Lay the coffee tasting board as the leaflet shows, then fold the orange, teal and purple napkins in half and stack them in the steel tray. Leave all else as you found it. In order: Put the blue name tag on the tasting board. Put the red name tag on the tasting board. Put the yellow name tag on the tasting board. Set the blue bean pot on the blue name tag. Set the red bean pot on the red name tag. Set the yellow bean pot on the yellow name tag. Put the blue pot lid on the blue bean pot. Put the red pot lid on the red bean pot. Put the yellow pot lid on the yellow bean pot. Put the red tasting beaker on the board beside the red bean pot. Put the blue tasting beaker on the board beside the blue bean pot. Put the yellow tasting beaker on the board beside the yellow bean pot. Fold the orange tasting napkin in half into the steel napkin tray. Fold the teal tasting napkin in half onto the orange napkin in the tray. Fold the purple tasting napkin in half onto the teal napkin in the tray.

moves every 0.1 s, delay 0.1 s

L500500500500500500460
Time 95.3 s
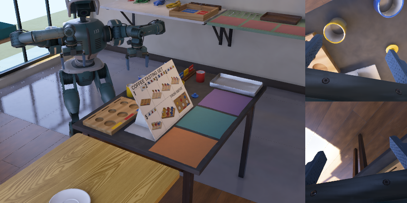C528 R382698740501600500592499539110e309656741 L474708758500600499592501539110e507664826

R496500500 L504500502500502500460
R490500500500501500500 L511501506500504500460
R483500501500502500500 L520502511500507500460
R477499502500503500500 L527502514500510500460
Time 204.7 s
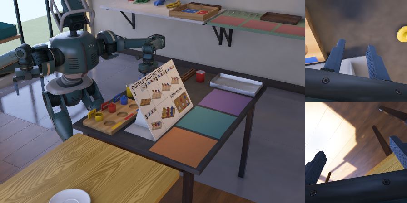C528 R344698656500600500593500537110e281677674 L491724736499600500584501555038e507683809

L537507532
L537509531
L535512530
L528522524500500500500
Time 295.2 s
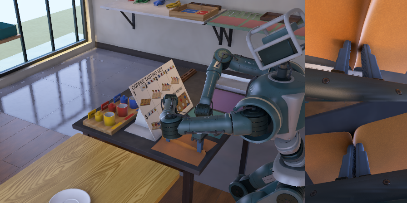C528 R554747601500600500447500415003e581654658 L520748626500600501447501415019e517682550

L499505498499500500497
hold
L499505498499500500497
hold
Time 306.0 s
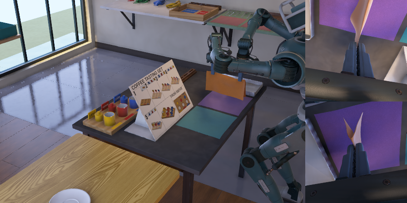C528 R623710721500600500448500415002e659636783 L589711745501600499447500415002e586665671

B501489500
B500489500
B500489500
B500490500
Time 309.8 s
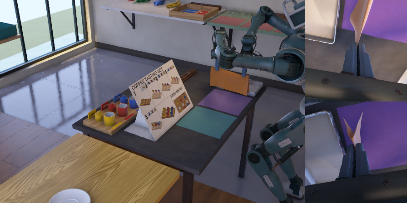C528 R632710736500600500448500415002e667636798 L597711760501600499447500415002e594665685

R501504504 L501504504
R502507507 L502507507
R503508509 L502508509
R504509512 L503509511501500501500
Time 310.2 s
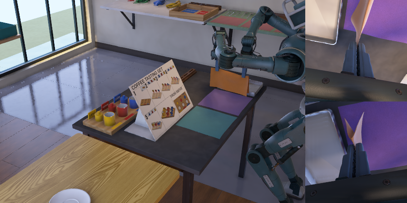C528 R632713738500600500448500415002e667637799 L598713762501600499447500415002e594666687

R505509513500501500500 L504510512
R507509514 L506509513500500501500
R507507514 L507507514
R508505515499500501500 L508505515499500501500
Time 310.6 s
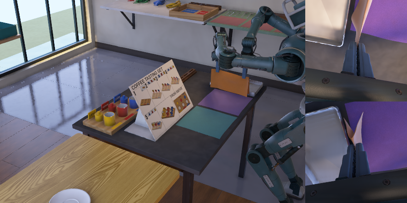C528 R635716743500600499447500415002e669638804 L600717767500600499447499415002e595667692

R509504514498500501500 L508504514498500501500
R509503514498500501500 L508503514498500501500
R508502514498500501500 L509503514498500502500
R509502515498500501500 L509503514
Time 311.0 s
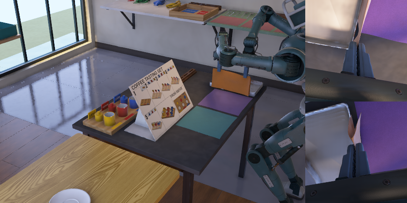C528 R638718749498600497447496415002e673638811 L603719774498600497447496415002e597668699

R509503515498500501500 L509503515498500501500
R509504514498500501500 L509503514498500501500
R509505514498500501500e513499514 L509504514498500502500
R509505514498500501500 L508505514
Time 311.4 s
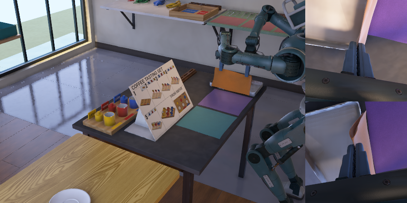C528 R642720756496600494447493415002e678639818 L607720780496600494447493415002e600668707

R508505514498500501500 L508506514498500501500
R508507513498500501500 L508507513498500501500
R508507513498500501500 L509507513498500502500
R508508513498500501500 L508508513498500502500e511500516
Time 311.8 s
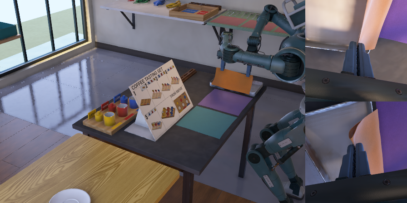C528 R645722761495599491448489415002e684640825 L611723786495599491448489415002e604669715

R508509513498500502500 L508509513498500501500e512500518
R508509512498500502500 L507509512498500501500
R507510511497500501500 L507509511498500502500
R507511511497500501500 L507511511498500502500
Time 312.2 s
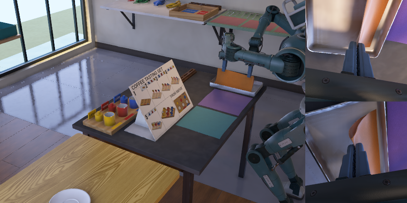C528 R648725766492599488448486416002e690643831 L614726790493599488448486416002e609670722

R507512511498500502500 L506512511498500502500
R507512510498500502500 L506512510497500502500
R506512509497500501500 L506512509497500502500
R506513509497500501500 L506513509
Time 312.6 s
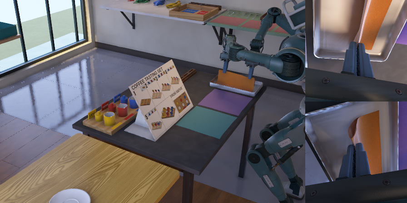C528 R652731771490598484448481417002e695647836 L617731795490598483448481417002e615672728

R505514508498500501500 L505514508499500501500
R505515507499500501500 L504515507498500501500
R504515507499500501500 L504516507498500501500
R504515507498500501500 L504515507499500502500
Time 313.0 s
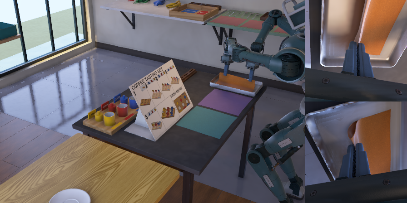C528 R653736774489598481449478417002e699651839 L619737798489598481449478417002e621675734

R504515506498500501500e506507504 L504514506499501502500
R503513505499500501500 L503512505499501501500
R502510504499500501500 L502510504499500500500
R502507503 L501507503
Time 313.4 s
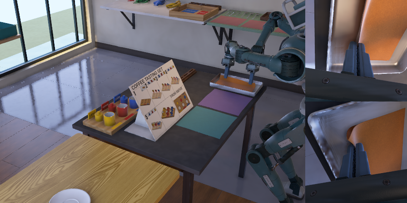C528 R655743777487597479449475418002e702655841 L620743801487597479449475418002e627679738

R501504502 L501505502499500501500
R500502500
R500501500 L500501500
hold
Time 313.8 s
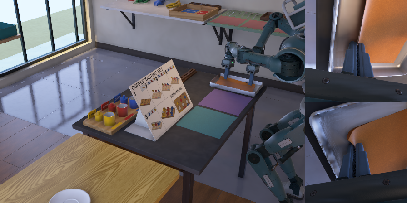C528 R655745778487597478449475418002e703656842 L621745802486597478449474418002e630680739

hold
R500500500500500500525 L500500500500500500525
hold
hold
hold
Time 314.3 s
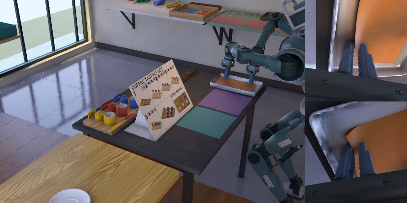C528 R655745778487597478449475418016e703656842 L621745802486597478449474418014e630680739

hold
hold
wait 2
R500498500500500500519 L501498501500500499519
R501495500 L501495501501500499500
